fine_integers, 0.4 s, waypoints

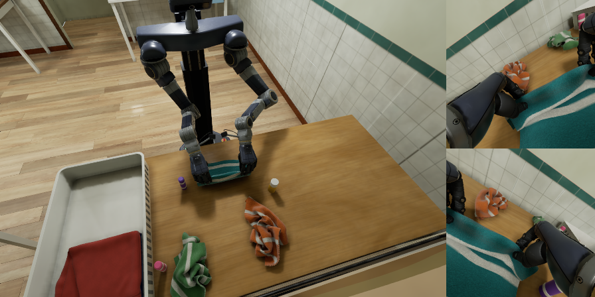R 628 -83 882, 29 17 -94, 96 -2 29, 5, tips 17 33 125, 23 52 126, 7 53 128, -13 48 122, -27 49 109. L 631 85 882, 28 -18 -94, -96 1 -29, 4, tips 15 -36 125, 21 -56 127, 5 -53 127, -13 -49 123, -28 -49 109. Base. Camera 1078 -125 1733, -58 15 -80, 26 96 -1
62817,-8305,88248,21208,21371,4968,480,1684,3284,12487,2262,5243,12634,664,5286,12767,-1252,4819,12207,-2715,4875,10876,63103,8491,88216,-20952,21746,-5012,405,1538,-3551,12453,2085,-5578,12687,492,-5334,12708,-1334,-4928,12283,-2782,-4930,10931,0,0,0

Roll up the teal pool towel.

63449,-8270,88448,19395,20145,7069,0,1895,6722,10912,1887,3096,11646,485,3992,12059,-1252,4766,12187,-2756,4912,10920,63735,8526,88616,-19274,20327,-7099,0,1948,-6916,10876,1912,-3331,11701,478,-4127,12046,-1283,-4714,12186,-2763,-5003,10929,30,-3,0
